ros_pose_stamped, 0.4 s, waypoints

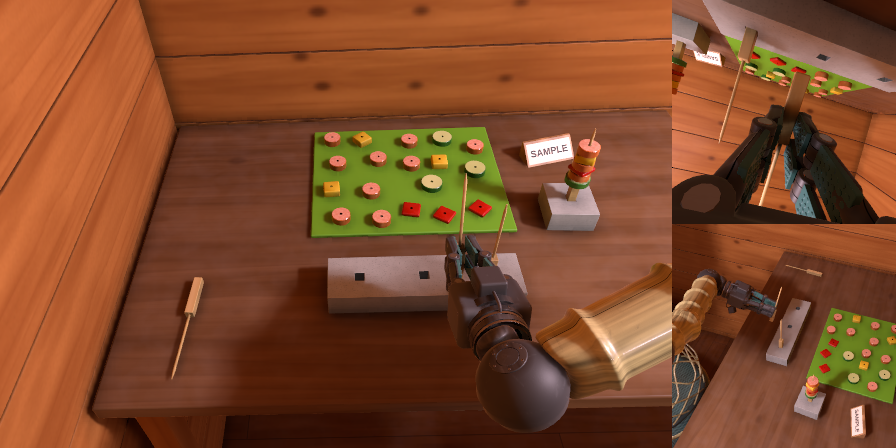R 623 206 152, 93 23 -30, -24 97 0, 13. Base. Camera 121 263 725, 68 15 -72, 18 -98 -4
pose: {position: {x: 0.6232, y: 0.2058, z: 0.1516}, orientation: {x: -0.099, y: 0.800, z: 0.073, w: 0.588}}
gripper: {position: 0.0134}
base: {forward: 0.0000, left: 0.0000, turn_left: 0.000}

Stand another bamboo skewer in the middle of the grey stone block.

pose: {position: {x: 0.6625, y: 0.2488, z: 0.1344}, orientation: {x: -0.070, y: 0.735, z: 0.065, w: 0.671}}
gripper: {position: 0.0003}
